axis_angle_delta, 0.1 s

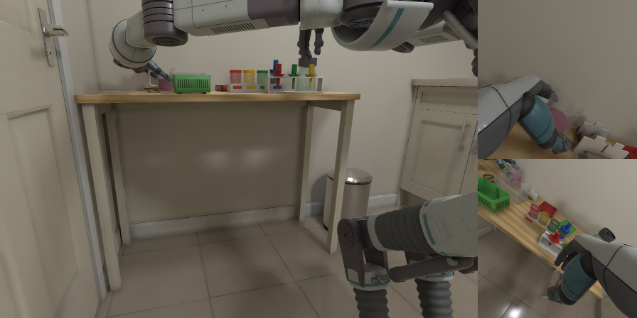R 514 142 994, -12 -2 -99, 98 16 -12, 52, tips 22 22 153, 30 95 155, 6 94 155. L 918 708 909, 45 -74 -50, -89 -44 -15, 90, tips 22 -3 153, 30 -114 155, 6 -113 154. Camera -477 578 887, 95 -16 -28, -17 -99 0

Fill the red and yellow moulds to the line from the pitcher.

right position: 0.0 0.0 0.0; gripper: 5.2; thumb: 0.0 0.0 0.0; middle: 0.0 0.0 0.0
left position: 0.0 0.0 -0.8; rotation: 0.89 0.33 -0.33 0.1; gripper: 7.1; thumb: 0.0 -1.1 0.0; index: 0.0 1.0 0.0; middle: 0.0 1.1 0.0
